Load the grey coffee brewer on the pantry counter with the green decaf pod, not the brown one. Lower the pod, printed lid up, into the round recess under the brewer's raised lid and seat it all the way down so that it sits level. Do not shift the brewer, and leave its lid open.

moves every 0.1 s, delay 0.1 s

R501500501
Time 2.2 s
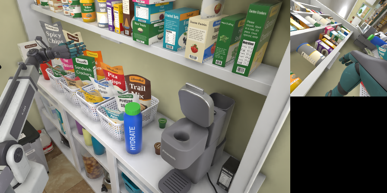C532 R403590524565486575574492434093t515490622i521603619m504605623r487605619l472601598e353611482

Rm500499500
Ri498500500m500485501r500493502l500498501
Ri496500500m500461494r500464501l501481507
Ri495500500m501443477r501442485l504457503
Rm502449466r503440464l509440482
Rm502471471r504462462l509452467
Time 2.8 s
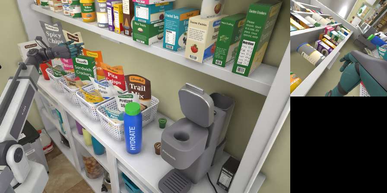C532 R403590524565486575574492434068t515490622i516603619m505542598r490540598l477547595e353611482

Rr503484473
Rm501497494r501498490l502495487
Rr500499495l502498494
R505496497499500499500t500504500i499497501r500499497l501499497
R513489490498501498500t500505500i499496501r500499497
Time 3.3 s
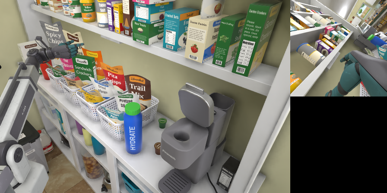C532 R404589524565486575574491434064t515491622i516603619m507536587r491532580l482532572e354610481

R521481481498503496500t500505500i500496501
R528475474497504493500t500506501i500495501m500500499r500500498l501500499
R532471470497504492500t501518502i501483503m500499496r500499496l501499497
R533469469497505491500t500500499i500502500m500500499r500500499l501500500
R532469468497506490500t500497499m500500501r500500501
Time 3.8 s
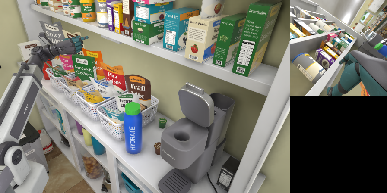C532 R419575510568482571568479430043t516505623i516590622m507536585r491531576l482532569e366604471

R531468468496506490500t499497499i499503500l500501502
R531469468496507490500t500498500i500499500
R531469467497508490500t500497500i500501500
R530469467497508489500
R529469466496508489500
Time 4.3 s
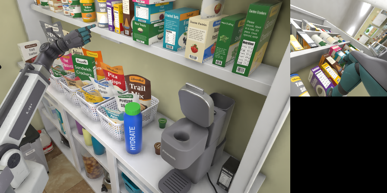C532 R436557492572473564553462424055t515497622i515598620m507536587r491531579l482532570e382597459

R530470466495509489500
R530470465494509489500
R530472465494509489500
R531473464493509489500
R532475464492509489500
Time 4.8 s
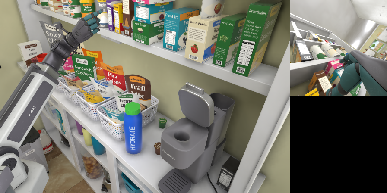C532 R453541472575465556532445423056t515497622i515598620m507536587r491531579l482532570e399591446

R532477462491508489500
R533480461490508490500
R533483460489508491500
R531486458488507492500
R530489456487506493500
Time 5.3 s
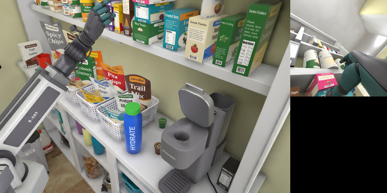C532 R471530450576462553510426433056t515497622i515598620m507536587r491531579l482532570e418587427

R528491454488506495500
R525493452488507496500
R521494452489507497500
R518496453490506499500
R514498461493505500500
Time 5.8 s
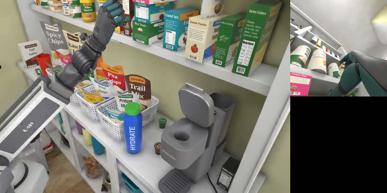C532 R485526424578468553498413451056t515497622i515598620m507536587r491531579l482532570e430584402

R509499471495504500500
R505499484497503500500
hold
R500500500
hold
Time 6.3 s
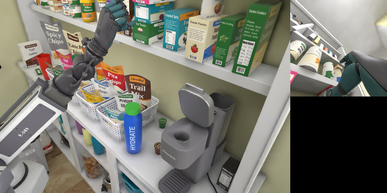C532 R488526416580470551496411455056t515497622i515598620m507536587r491531579l482532570e432583395

hold
hold
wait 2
R499499504
hold
hold
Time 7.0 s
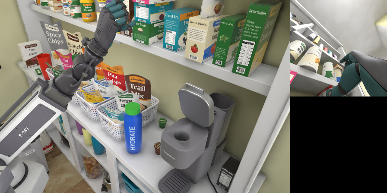C532 R488526416581470551496411455056t515497622i515598620m507536587r491531579l482532570e432583395

hold
R500501503
R503504506497501502500
R508511512492504506500
R515521517485508511500
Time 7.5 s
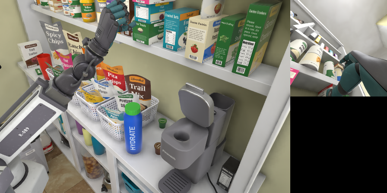C532 R490529418583476551498408460056t515497622i515598620m507536587r491531579l482532570e432584396

R520532519480511515500
R524543517475514519500
R524552512471519522500
R522558500468523525500
R517561486469525527500
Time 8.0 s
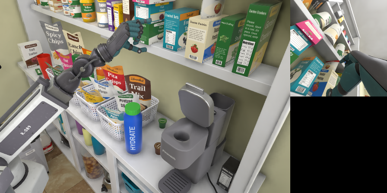C532 R502555423594526523526403504056t515497622i515598620m507536587r491531579l482532570e431585401

R510563477479522531500
R504567479499513537500
R497570489518506541500
R489567500526503542500
R481557507524501539500
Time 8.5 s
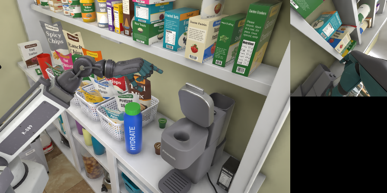C532 R502593415559580512581441495056t515496622i515598620m507536587r491531579l482532570e432586401

R476546510520500535500
R475535511516500530500
R477525509512500524500
R483515506507500517500
R490507504503500510500
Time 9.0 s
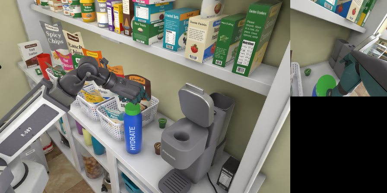C532 R489612420515592535598490485056t515497622i515598620m507536587r491531579l482532570e434585398

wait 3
R500500501
hold
hold
R500500501
hold
R500500501
hold
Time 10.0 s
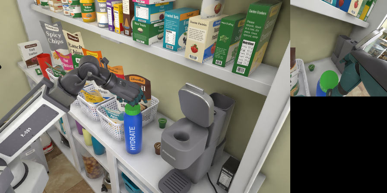C532 R488612420511593536599493485056t515497622i515598620m507536587r491531579l482532570e435585398

hold
R499510503498500503500
R499520506496501506500
R499524508495501505500
R499523509496501504500
R499518508
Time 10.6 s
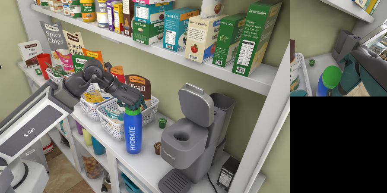C532 R487622422505595530599500484056t515497622i515598620m507536587r491531579l482532570e437590402

R500513507
R500507504
hold
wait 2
Rt500502500i500497501
Rt500506500i500494502
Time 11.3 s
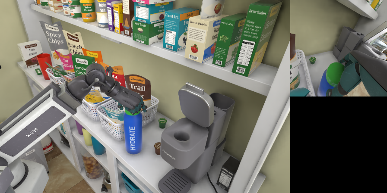C532 R487626424505595530599500484055t515497622i515598620m507536587r491531579l482532570e437593403

Rt500509500i500491502
Rt500511500i500490502
Rt500510500i500489502
Rt500509500i500495501
Rt500503500i500494501m500500499r500500499
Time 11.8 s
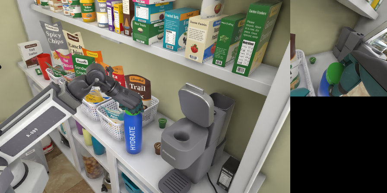C532 R487626424505595530599500484040t515507622i515586623m507536587r491531578l482532570e437593403

Rt500519498i501479500m500499497r500499496l501499497
Rt502534494i503464496m500498496l502499496
Rt502539491i503462494m500498496r500499496
R500497500t503543489i504461493m500498496r500499496l502500496
R502492498t503544488i504463493m500498496r500499496l501499496
R506490492t503542489m500499496r500499496l501499496
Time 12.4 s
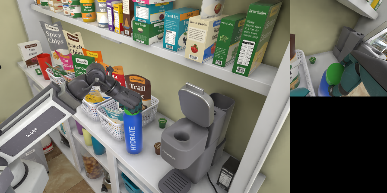C532 R488624423504595530599500484036t515506623i515581623m507533581r492530573l483531564e437592403

R510492483m500499496r500499496l501499496
R514493477t504541489m500499496r500499496l501500496
R516495474t503539490i504466494m500499496r500499496
R516498474t503536491i504469495m500499496r500499496l500500498
R516499474t503534492i504471496m500500496r500500496l500500498
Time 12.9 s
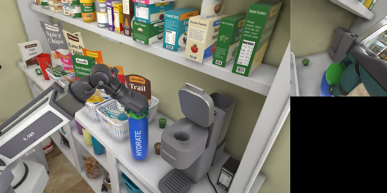C532 R496622411505595530599500484035t514507623i515582623m507532574r492528568l483530559e445589393

R516499474t503531494i503473497r500500496
R516500473t503527495i502476498m500501498l500501499
R513502477t502524496i501479499m500501498r500500497
R509504485t502522496i501480499
R505506492
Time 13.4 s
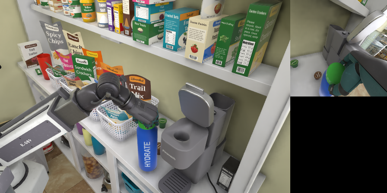C532 R504623398505595530599500484036t515507623i515583623m507533570r492528564l483531556e452590383

R502506497499500500500t503531494i502471497r500501499l501500501
R500504499t504537491i504464495
R499501501t504540490i504463494
hold
Rt503538491
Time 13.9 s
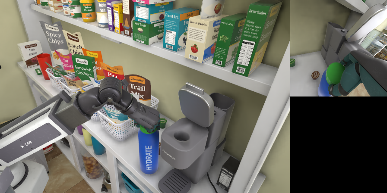C532 R505625397505596529599500484035t515507623i515582623m507533570r492529564l483531556e452591382

hold
R499501501t501520497i501482499
Rt500500499i501500500r500499500l499500500
Rt500499500i500501500r500499500l499500500
Rr500501500l501500500
Rt500499500i500499500r500501500l501500500
Rt500499500i500499500
Rt499496500i500504500m500500501l500500501
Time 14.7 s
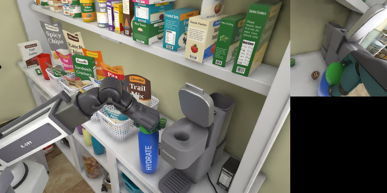C532 R504626397505596529599500484040t516504623i515585623m507533570r492529565l483531556e452592382

Rt499494499i500509498m500501508r499501504l500499505
Rt499493499i500513497m500501511r499501506l500500509
Rt500496499i501512497m500502511l500500506
Rt500499500m499503508r500501503l500500506
Ri500501500m499502505r500501503l500502507
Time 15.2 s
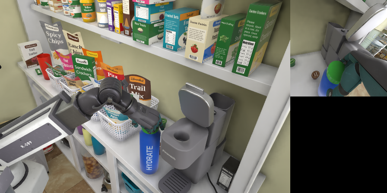C532 R504626397505596529599500484056t515497622i516600620m507535583r492530572l483531564e452592382

Ri499497501m500501503r500501503
R500499501i499496501m500501502r499501503l500502505
R500493502i500497501r499500502
R500483503501500500500
R502476511503499500500r500499501
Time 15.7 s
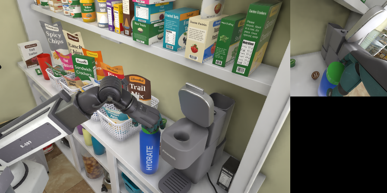C532 R505622397505595530599500484054t515498622i515597621m506536586r491532577l482532570e453589382

R506475524507497500500
R511483536510496499500
R514496543511495499500
R515508546510494500500
R515516546507493501500
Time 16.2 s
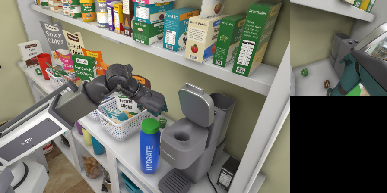C532 R510616416501590545600502492054t515498622i515596621m506537586r491531578l482532570e460586390

R515521546504493501500
R514524545502494500500
R513527543500494500500
R512529542497493500500
R511531541495492500500
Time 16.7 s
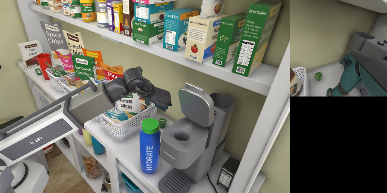C532 R517630440494589545600504505054t515498622i515596621m506537587r491531578l482532570e470596406

R511533539494491499500
R510536537494490499500
R509539533494489498500
R509541526496488498500
R510540517500486498500
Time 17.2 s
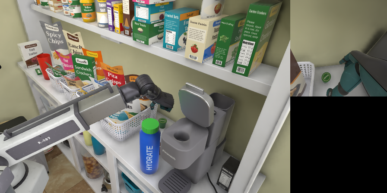C532 R522650458488593534597504524054t515498622i515596621m506537587r491531578l482532570e479610422

R509533509502488499500
R507524503503491499500
R504514501503495499500
R501506500501498500500
hold
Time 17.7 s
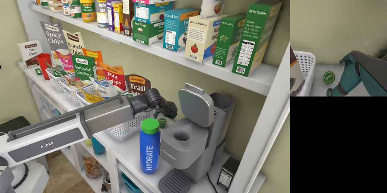C532 R525661460484592536593502538054t515498622i515596621m506537587r491531578l482532570e485621420

hold
hold
R499499501
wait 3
R498507505502496500500t500504500i500497501
R498515510504493501500t500505500i500495501
R499521512505492501500t500505500
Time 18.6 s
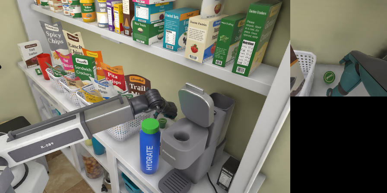C532 R524663461482591537591501541051t515500622i515595621m506537587r491531578l482532570e486624420

R499523511505492501500t500504500i500496501
R499522508503494501500t500504500i500499500
R499518505502497501500i500498500
R499514503t500504500i500497500
R499510502500499500500t501515499i501485501m500499497r500499497l501499498
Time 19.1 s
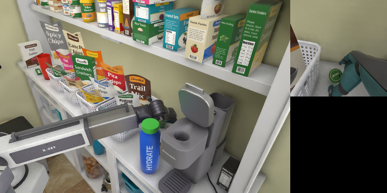C532 R524674465476588541586500550043t515506622i516590622m506537587r491531578l482532570e490634420

R499506502t500500501i500501500m500500501r500500499l500500501
R499502501500500500500t500498500i499501500m500500501r500501500
Rt499493500i499507499r500501501
hold
Rt500498500i500502500
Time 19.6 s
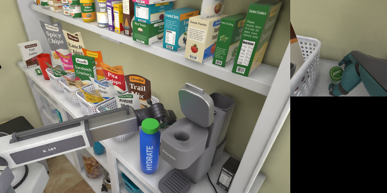C532 R524676465476588541586500551040t515508622i515588622m506536587r491532578l481532571e490635420

hold
Rl501500500
Ri500501500
Rt500504500i500497501
Rt500508500i500494501
Rt500510500i500490501
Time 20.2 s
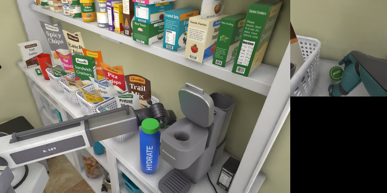C532 R524676465476588541586500551039t515508622i515588622m506536587r491532578l482532571e490635420

Rt500508500i500489501
Ri500489500
Rt500503500
hold
Rt500498499i500491499m500500499r500499499
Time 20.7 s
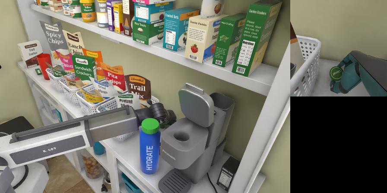C532 R524676465476588541586500551024t515516622i515575623m506536587r491532578l482532571e490635420

Rt501503499i501487499m500498496r500499496l501500497
Rt501508498i502485498l502499496
R499493501t501512498i501489498m500498496r500499496
R498481500500501500500t500514497i501487498m500498496r500499496l502500496
R497468497500505500500t500512498m501498496r500499496l501499496
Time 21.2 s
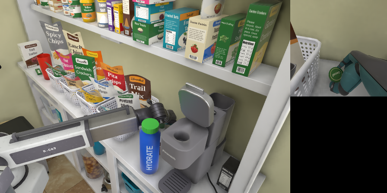C532 R524674465476588541586500550023t516515622i515570623m506534582r492531575l483531566e489632420

R495456493500509500500t500511498m501499496r500499496l501499496
R493450487500513500500t500510498i502485498m500499496r500499496l501499496
R491449482500516500500m500499496r500499496l501500496
R489450477500517500500m500499496r500499496
R488453472500518499500m500499496r500499496
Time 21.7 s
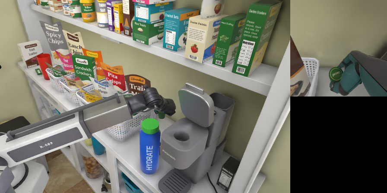C532 R521649458485588545595500530022t515514622i515569623m507532576r492529569l483530560e478611415

R488456468499518499500m500500496r500500496l500501498
R488458466499518500500
R488459464500518500500
R488461462500518500500m500500498r500500497
R488463461499518500500
